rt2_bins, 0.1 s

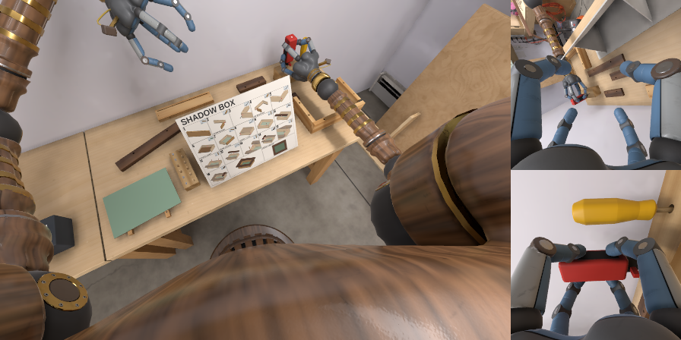R 898 -399 168, 97 23 0, -16 70 -69, 53, tips 0 -36 177, 38 -2 177, -2 37 177, -39 2 177. L 725 56 367, -24 -66 -71, -49 71 -50, 114, tips 0 66 179, 67 0 179, 0 -67 179, -66 0 178. Base. Camera 96 -17 742, 40 -11 -91, -26 -97 0

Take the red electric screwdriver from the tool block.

0 128 128 130 128 128 128 205 128 128 128 129 129 127 129 128 128 128 128 128 128 128 128 128 128 128 107 128 128 128 128 128 128 128 128 128 128 128 128 128 128 128
